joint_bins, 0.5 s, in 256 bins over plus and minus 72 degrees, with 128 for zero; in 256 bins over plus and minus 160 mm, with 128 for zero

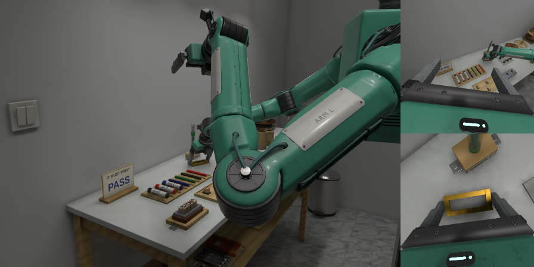R joints 47 42 -63 63 -140 61 65, 716 -472 866, 33 -26 -91, -61 -79 0, 99. L joints 49 37 -32 131 -124 69 17, 555 80 1336, 62 -68 -39, -76 -65 -6, 110. Torso joints 815. Camera 263 947 1377, 29 -93 -24, -95 -30 1

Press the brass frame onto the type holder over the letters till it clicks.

131 133 130 139 130 137 129 207 128 128 128 128 128 128 128 255 128
